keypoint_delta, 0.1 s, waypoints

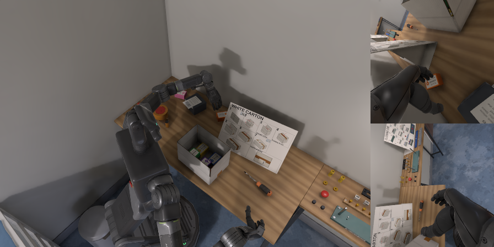R 257 1139 396, 24 36 90, 61 67 -42, 76, tips 15 1 125, 21 92 125, 4 92 125, -12 93 122, -28 93 108. L 139 1343 1236, 8 94 32, -42 -26 87, 76, tips 15 -1 124, 21 -92 126, 4 -92 125, -13 -93 122, -28 -94 107. Base. Camera 2273, -3 78 62, 100 3 0

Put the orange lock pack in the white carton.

R500500501502502499496496503t500501500i500500500m500500500r500500500l500501500 L499501501499498504503500497i500500500m500500500r500500500l500499500 B479554422
